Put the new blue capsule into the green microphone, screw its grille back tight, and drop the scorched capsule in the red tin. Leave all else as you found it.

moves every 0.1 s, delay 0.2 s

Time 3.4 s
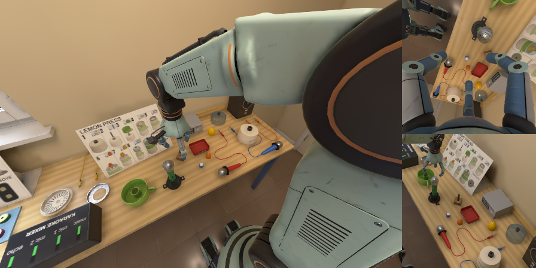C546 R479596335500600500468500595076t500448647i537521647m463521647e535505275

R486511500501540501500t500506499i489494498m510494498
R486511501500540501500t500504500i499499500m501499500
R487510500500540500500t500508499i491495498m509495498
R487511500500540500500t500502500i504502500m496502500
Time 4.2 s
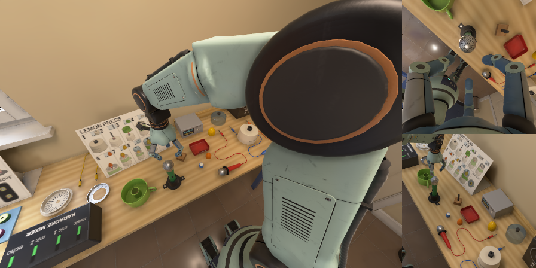C546 R467606336500600500579500561061t500461646i533519646m467519646e526508282

R493512501501542500500
R495511500500542500500
R497509500500542501500
R499508500500540500500
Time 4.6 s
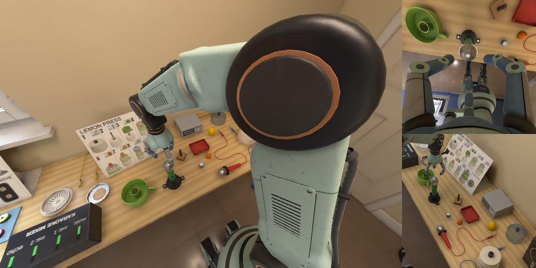C546 R464610336500600500599500510063t500460646i534520647m466520647e522510285

R500505500500524500500
hold
hold
R500500500500500500500
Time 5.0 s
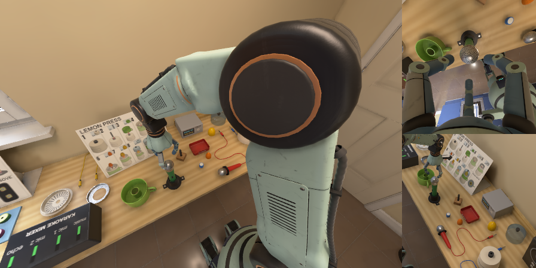C546 R463614336500600500591500459063t500460646i534520647m466520647e521511286

hold
R500502500
R500511500
R500522500
R500530500
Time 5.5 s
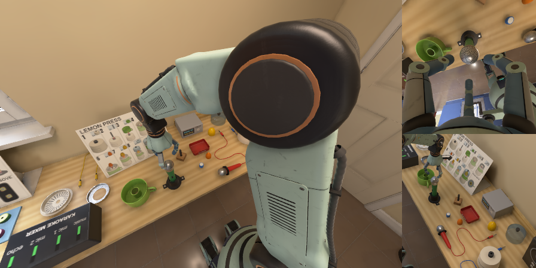C546 R463615336500600500591500458063t500460646i534520647m466520647e521511286

R501531500
R501526500
R500517500
R500508500
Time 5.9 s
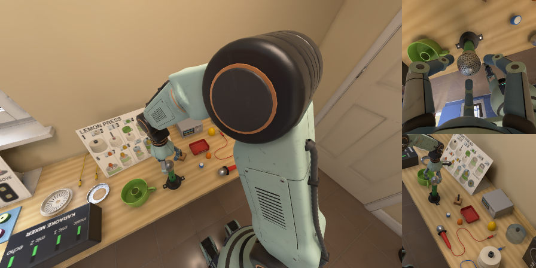C546 R463627336500600500591500458063t500460646i534520647m466520647e517514290

hold
hold
R500500501t500505500i495497500m505497500
Rt500511500i490494500m510494500
Rt500511500i490494500m510494500
